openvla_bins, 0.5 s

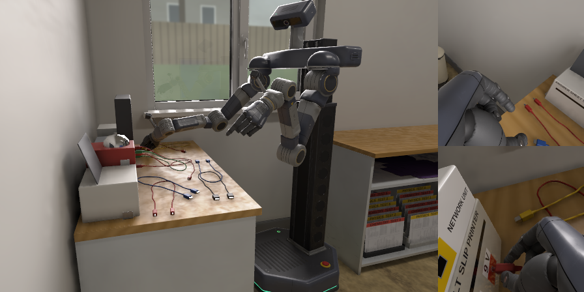R -419 13 1561, -77 63 10, 0 -15 99, 0, tips 12 36 123, 16 58 125, 7 45 63, -10 42 56, -22 42 51. L 38 -49 970, -72 63 30, 20 -22 95, 19, tips 15 -23 124, 15 -71 125, 6 -43 74, -10 -40 66, -22 -39 59. Base. Camera 1175, 0 -97 -23

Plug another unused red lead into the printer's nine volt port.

126 128 127 124 132 128 0 129 128 128 128 128 128 128 128 128 128 129 128 128 128 128 128 128 128 128 128 128 51 128 128 128 128 128 128 128 128 128 128 128 128 128 128 128 128 128 128
